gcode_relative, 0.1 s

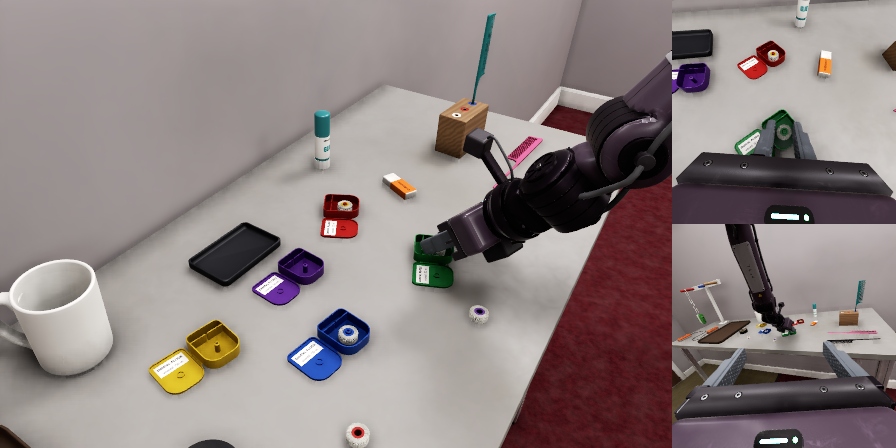R 327 -66 218, 39 91 -12, 91 -41 -12, 110. L 538 377 24, 61 32 -73, 46 -89 0, 24. Camera -5 635 477, 79 -17 -59, -20 -98 1

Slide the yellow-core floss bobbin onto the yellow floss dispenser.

T2 G91 G1 X0.0 Y0.0 Z2.3
